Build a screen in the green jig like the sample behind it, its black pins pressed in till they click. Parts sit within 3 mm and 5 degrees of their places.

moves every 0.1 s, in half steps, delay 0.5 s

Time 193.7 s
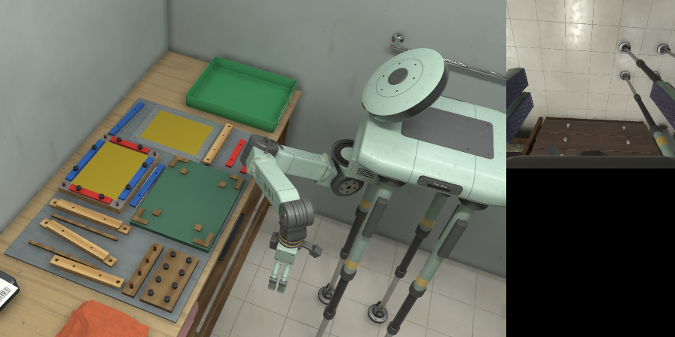C546 R547800449500600500529500596120e529771532

hold
B500501499
B501505498
B503511495
B505516492
B506521490
B507526488
B508530486
B509534484
B510536483
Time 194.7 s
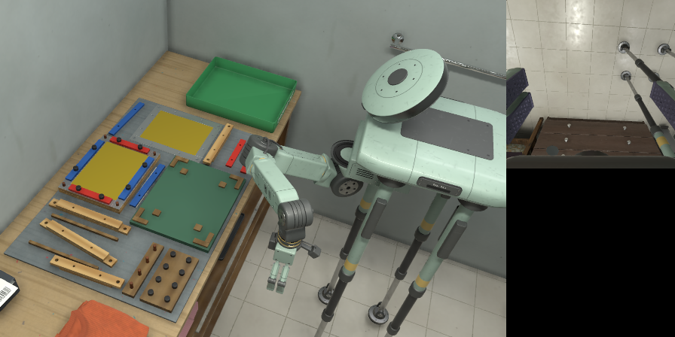C546 R546800449500600500530500595120e528771531

B511539482
B511541481
B511542480
B512543479
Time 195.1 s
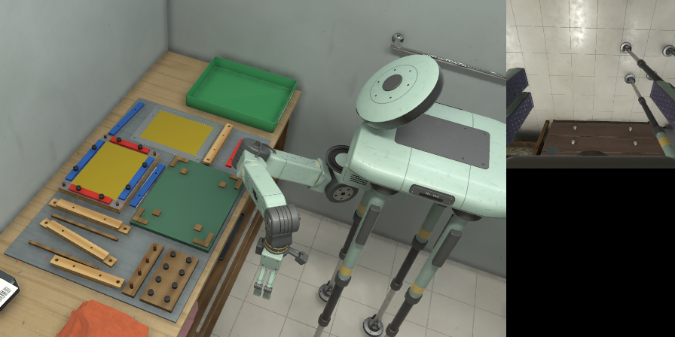C546 R537800443500600500533500594120e522771526

B512543479
B512543480
B511541481
B511539482
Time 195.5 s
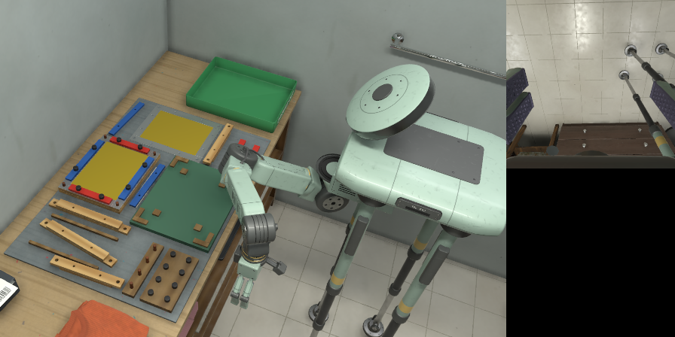C546 R522800436500600500538500592120e512771519

B510536482
B509533484
B508530486
B507525488
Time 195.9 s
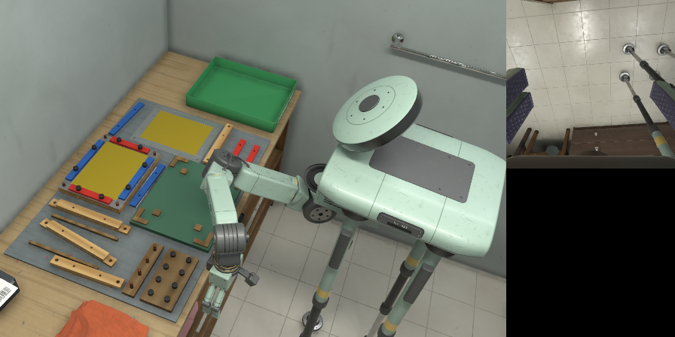C546 R506800428500600500544500590120e501771513

B506521490
B504516492
B503511495
B501505498
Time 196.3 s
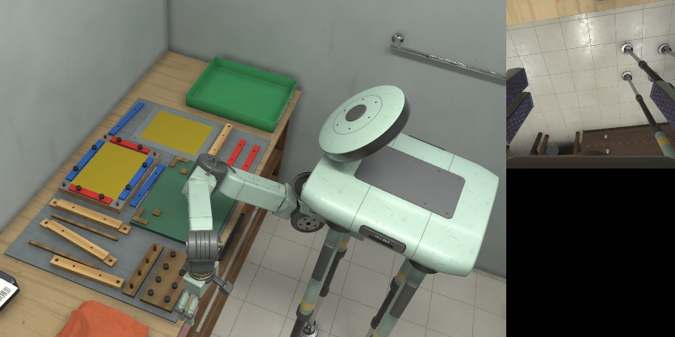C546 R491800423500600500549500587120e491771507

hold
hold
hold
hold
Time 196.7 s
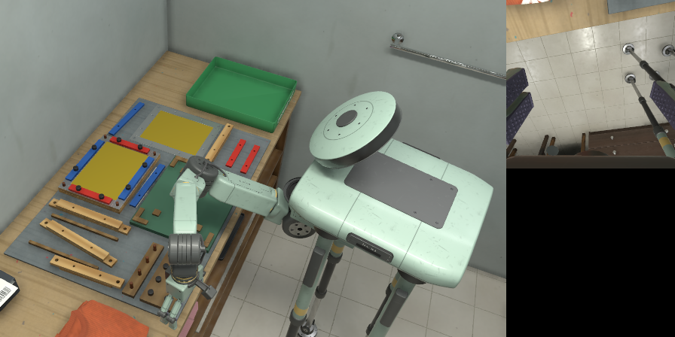C546 R482800420500600500551500586120e485771504

R477508522500500500460
R451518544500500500460
R428526563500500500460
R418530574
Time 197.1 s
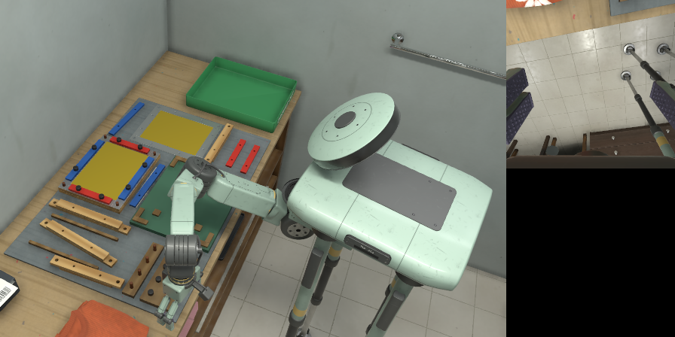C546 R481800419500600500552500586120e484771504

R409532581
R408532583500498500500
R408532583
R407534584502500501460e509506555
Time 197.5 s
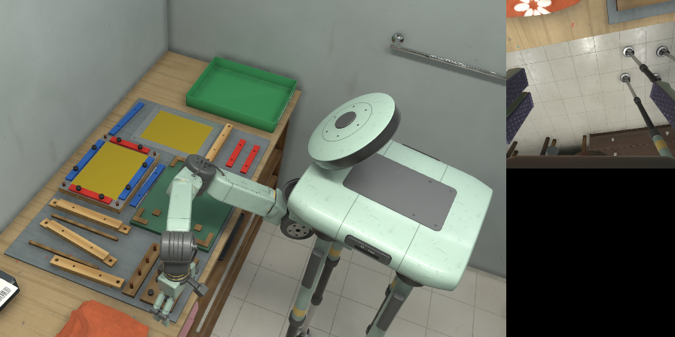C546 R476802424500600500552500586120e483773508

R408534583502500501460e513498548
R407532582501500503460
R407534582499498502460
R409532581500498500462
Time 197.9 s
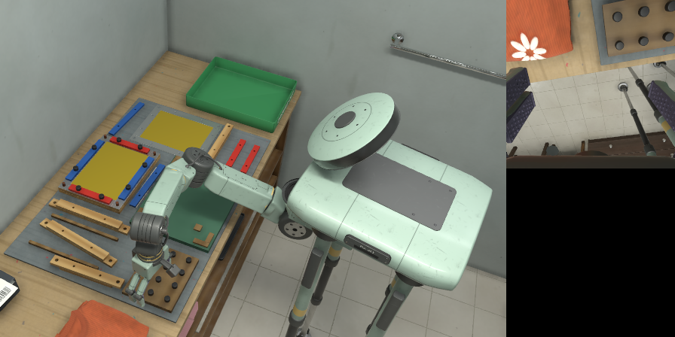C546 R458808441501600499551500586115e481779522

R407532584
R408532583
R410534579
R408534580
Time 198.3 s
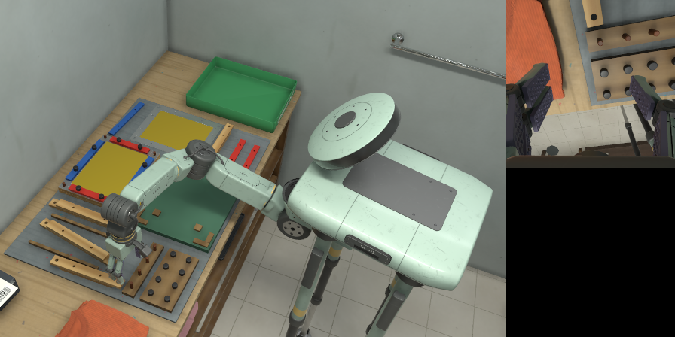C546 R438815459500600500551500586080e483782532

R408532578501498503500
R410530579
R423528568
R437522555
